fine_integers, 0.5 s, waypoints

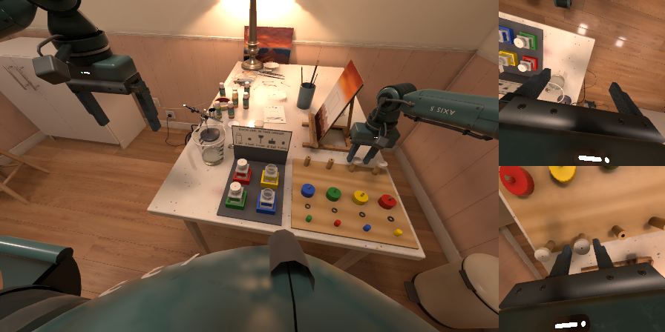R 576 -268 66, -1 0 -100, 2 100 0, 40. L 390 314 270, 0 0 -100, 0 100 0, 110. Base. Camera 108 13 493, 66 11 -74, 16 -99 0
57643,-26783,6619,-341,-31355,41,4044,38994,31393,27024,13,-31409,8,11000,0,0,0

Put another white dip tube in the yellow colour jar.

57627,-26719,6526,-352,-31371,28,2630,38970,31398,27036,15,-31411,10,11000,-2,-15,0
